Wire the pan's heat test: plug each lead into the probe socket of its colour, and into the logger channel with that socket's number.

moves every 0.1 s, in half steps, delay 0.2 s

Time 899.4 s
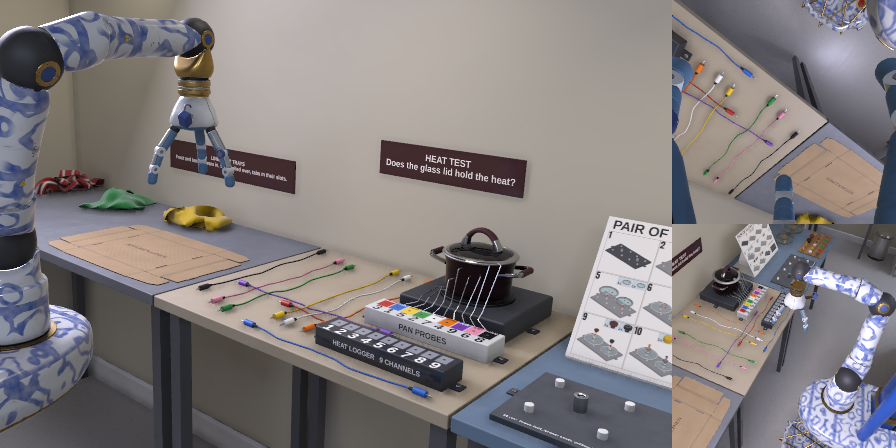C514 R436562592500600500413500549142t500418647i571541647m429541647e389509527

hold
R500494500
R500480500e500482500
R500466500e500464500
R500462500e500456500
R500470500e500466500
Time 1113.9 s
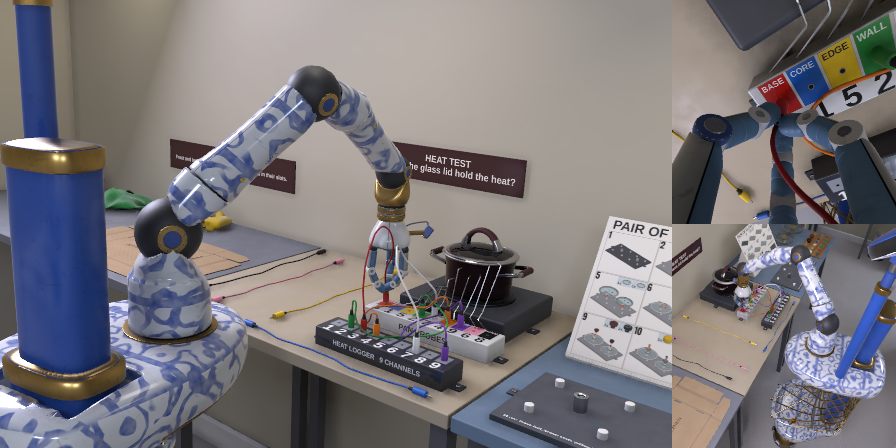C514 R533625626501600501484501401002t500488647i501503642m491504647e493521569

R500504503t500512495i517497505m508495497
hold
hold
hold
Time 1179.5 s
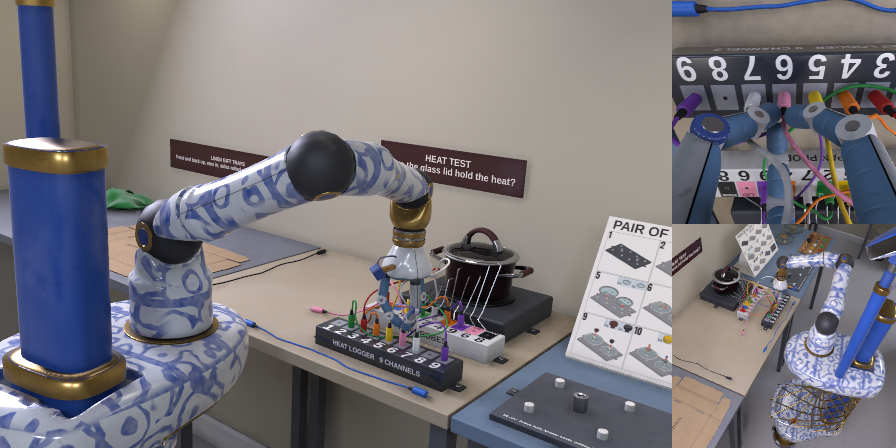C514 R538622570500600500468500595008t500487647i509505645m487501646e498541502

R488402519499546499500i502501501m501503500e475444523
R481398532500560500500i502501501e471434536
R473406545500568500500m500502500e469434546
R464430564500572500500m500501500e474438557
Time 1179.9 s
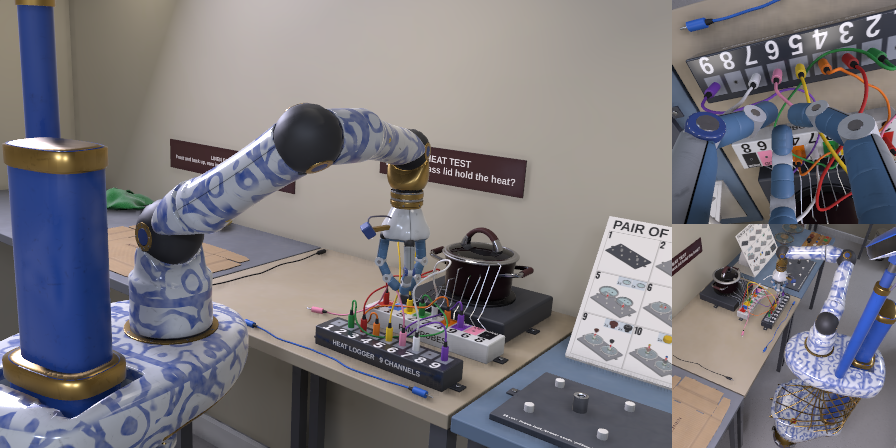C514 R535601575501600500499500600011t500485647i511507646m488506647e491528506

R454456582500572500500e481446567
R445480596501572499500e485452577
R439498602501572499500e486458582
R438512603501574499500e489466585
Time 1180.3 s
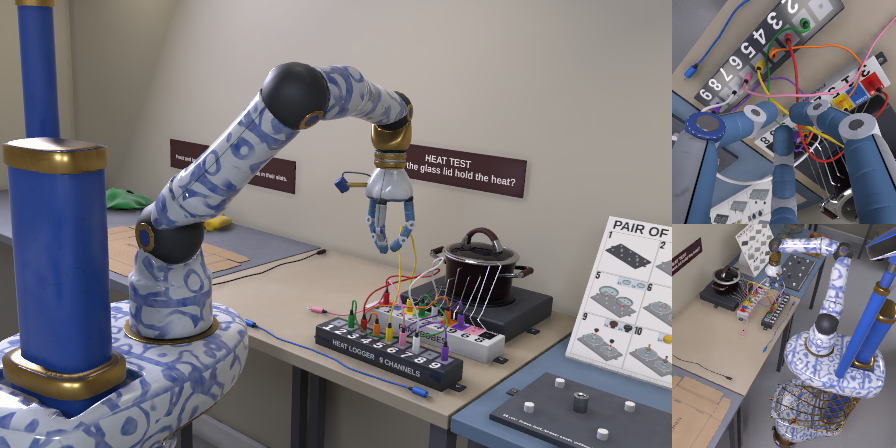C514 R526590591502600499549500587012t500485647i512507646m488507647e487516520

R442526596501574499500
R450548586503572500500
R456572575504572499500
R461590567503572497500e518512574
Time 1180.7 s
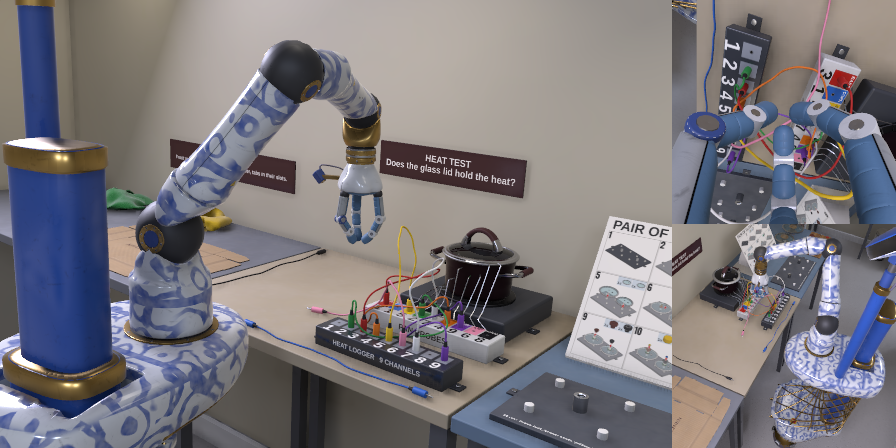C514 R515594609502600498584499555012t500485647i512507646m488507647e485511535

R463600563503572497500e523522577
R464604558503570497500e522528578
R468600550503568497500e518530577
R475588538503560497500
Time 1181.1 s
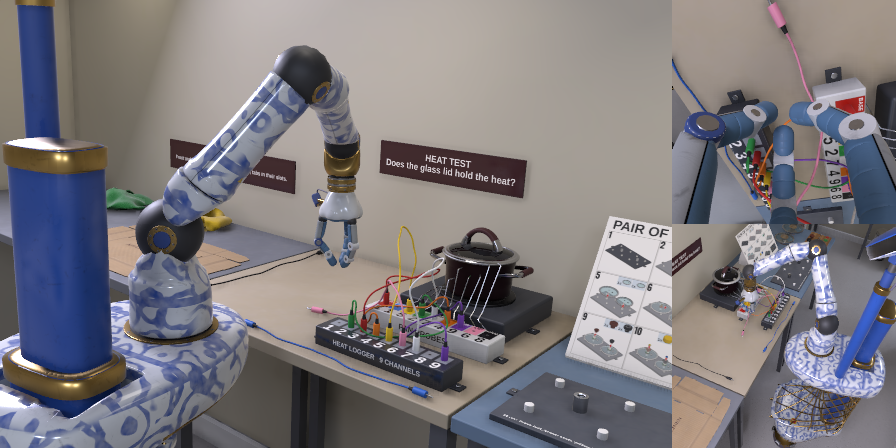C514 R505616625503600498600497499012t500485647i512507646m488507647e489514556

R485572525503548497500
R493550513504534499500
R497530503503520500500
hold
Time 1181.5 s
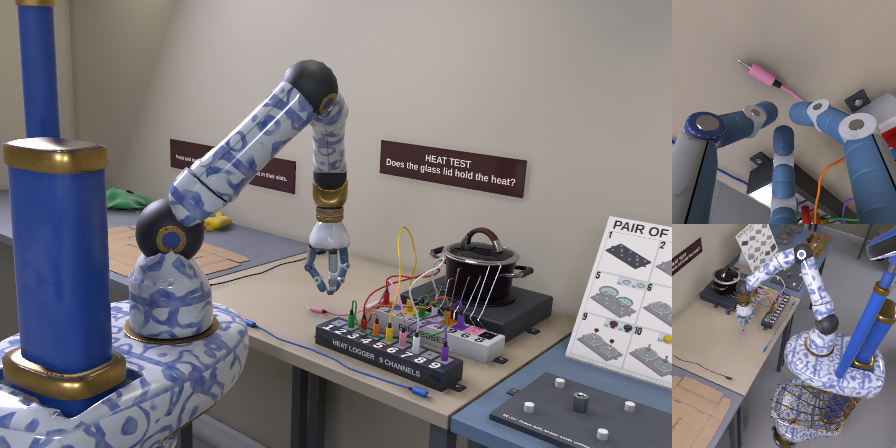C514 R502631632503600498593497463012t500485647i512507646m488507647e491519568

hold
hold
R500500500t500487500i505503500m496503500
Rt500480500
Rt500479500
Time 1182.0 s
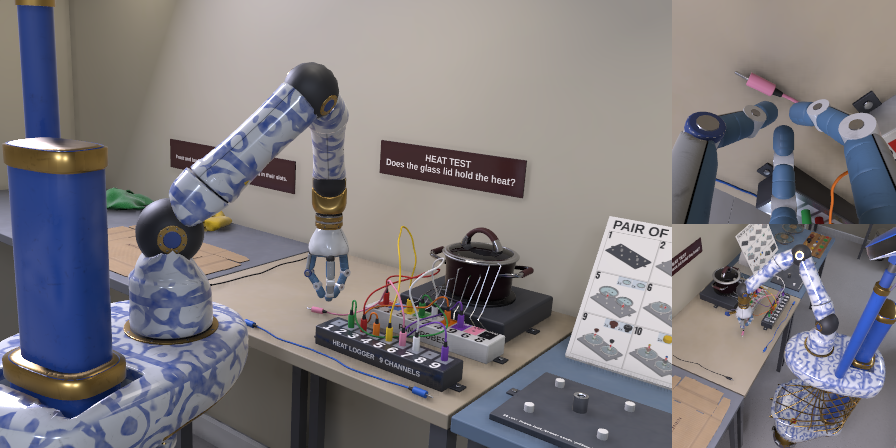C514 R502632631503600499592497460012t500485647i512507646m488507647e491520568

Rt500478500
hold
hold
hold
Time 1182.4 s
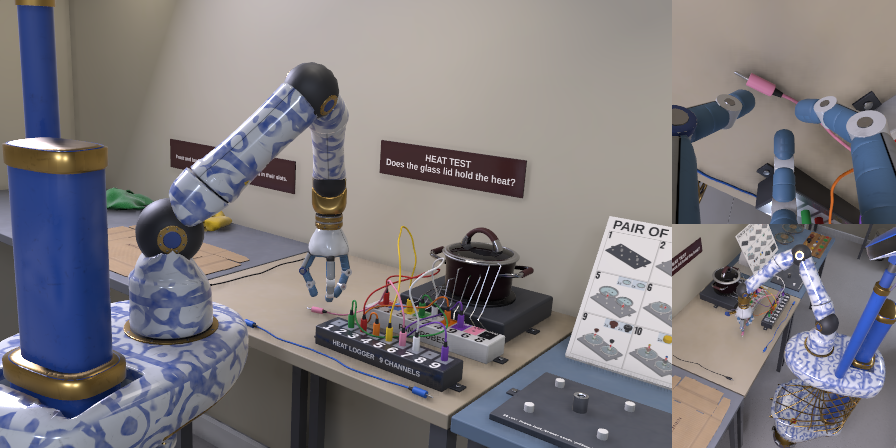C514 R502632631503600499592497460034t500463647i516510646m484509647e491520568

hold
hold
R499512501
R498526504500498500500
R498536504
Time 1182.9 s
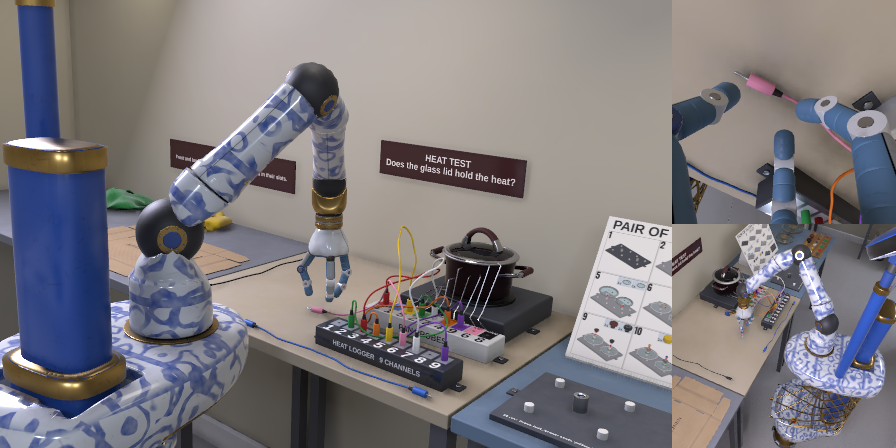C514 R502633631503600499592497460040t500454647i517510646m484510647e491520569

R499536501500498500500
R499526501e512518510
R499516501
R500508500
